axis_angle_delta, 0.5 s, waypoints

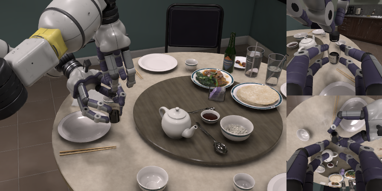R 815 -47 1039, 13 0 -99, -28 96 -4, 37, tips 29 -30 235, 29 32 234, -29 32 234, -29 -34 235. L 786 -53 913, 59 -75 -30, -79 -62 0, 38, tips 30 31 233, 29 -33 234, -29 -33 234, -29 32 234. Camera 776 -1160 1683, 10 84 -54, 99 -12 0

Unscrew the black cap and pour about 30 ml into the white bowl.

right position: 0.0 0.2 -2.9; rotation: -0.86 -0.51 0.01 1.1; gripper: 3.6; thumb: 0.0 -0.1 0.0; index: 0.0 -0.1 0.1; middle: 0.0 -0.1 0.1; ring: 0.0 0.3 -0.1
left position: 0.0 0.0 0.1; gripper: 2.3; thumb: 0.0 -1.7 -0.6; index: 0.0 2.8 -1.0; middle: 0.0 2.7 -1.0; ring: 0.0 -2.8 -1.0
